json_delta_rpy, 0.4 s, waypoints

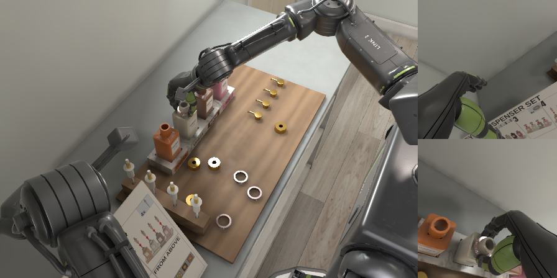R 594 -140 142, -1 1 -100, 98 -18 -1, 32, tips 15 23 124, 24 69 125, 7 71 126, -11 43 56, -22 42 51. L 467 355 411, 0 0 -100, -100 0 0, 96, tips 15 12 123, 21 -106 124, 4 -106 125, -13 -107 122, -28 -104 102. Base. Camera 158 455 920, 32 -54 -78, -86 -51 -1

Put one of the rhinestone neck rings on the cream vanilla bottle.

{"right": {"position": {"x": -0.1, "y": 0.5, "z": 0.9}, "rotation": {"roll": 0.0, "pitch": 0.1, "yaw": 0.5}, "grip": 0.42, "thumb": {"thumb_x": -0.8, "thumb_y": -4.9, "thumb_z": 0.2}, "index": {"index_x": 0.0, "index_y": 4.6, "index_z": 0.4}, "middle": {"middle_x": 0.0, "middle_y": 4.4, "middle_z": 0.2}, "ring": {"ring_x": -0.2, "ring_y": 0.3, "ring_z": -0.1}, "little": {"little_x": 0.4, "little_y": 0.0, "little_z": -0.1}}, "left": {"position": {"x": 0.1, "y": 0.2, "z": -0.1}, "thumb": {"thumb_x": 0.0, "thumb_y": -0.1, "thumb_z": 0.0}}, "base": {"forward": 0.0, "left": 0.1, "turn_left": 0.0}}
